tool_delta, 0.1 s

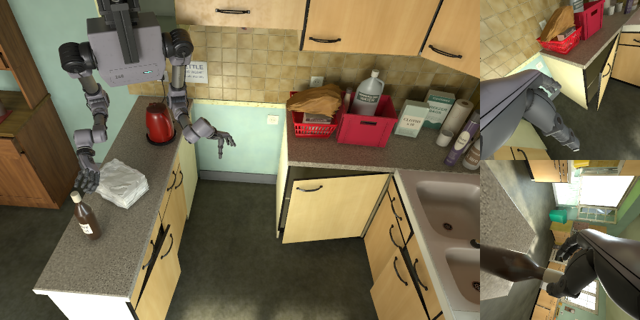R -649 1066 935, -38 57 -73, 89 0 -46, 58, tips 15 10 124, 24 83 125, 5 84 125, -14 84 122, -36 83 109. L -50 1136 1260, 22 96 -18, -53 -4 -85, 96, tips 15 12 123, 26 -105 124, 5 -106 125, -16 -106 122, -40 -102 103. Base. Camera 1356, 1 69 72, 100 -2 0

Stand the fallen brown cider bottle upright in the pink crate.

R503500522500500500490t500506500i500496500m500496500r500496500l501494500 L500501500 B500500500
